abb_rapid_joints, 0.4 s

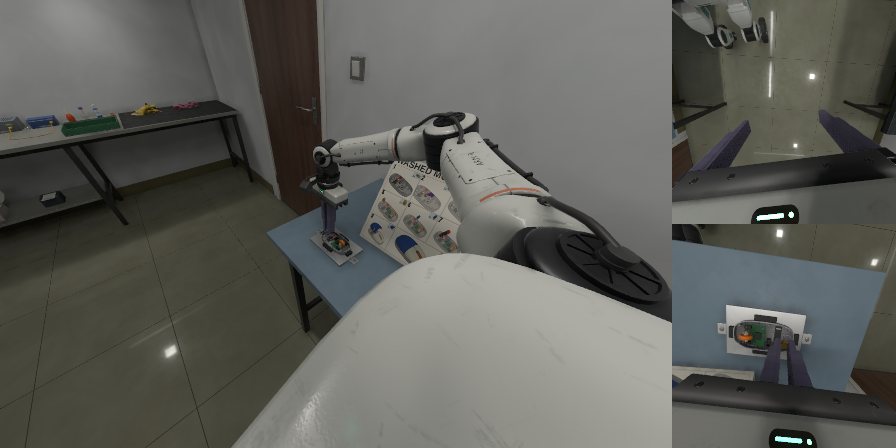R joints 96 64 -116 70 -80 71 -73, 492 -509 56, 1 0 -100, 97 -23 1, 12. L joints 135 33 -120 58 -58 107 -160, 519 319 421, 0 0 -100, 0 100 0, 128. Torso joints 373. Base. Head -52 40. Camera 122 -67 552, 47 -61 -64, -79 -61 0
T_ROB_R: MoveAbsJ [96.4,63.5,-116.4,70.1,-79.9,71.3,-72.6], vmax, fine, tool0;
T_ROB_R: g_MoveTo 12.0;
T_ROB_L: MoveAbsJ [135.1,33.4,-120.1,57.8,-57.7,107.4,-160.4], vmax, fine, tool0;
T_ROB_L: g_MoveTo 128.0;
Set_torso [372.6];
Set_base [0.0,0.0,0.0];
Set_head [-52.4,39.9];

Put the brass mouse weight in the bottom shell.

T_ROB_R: MoveAbsJ [94.6,61.8,-116.2,68.2,-79.4,70.0,-73.8], vmax, fine, tool0;
T_ROB_R: g_MoveTo 9.1;
Set_base [-0.1,0.1,0.0];
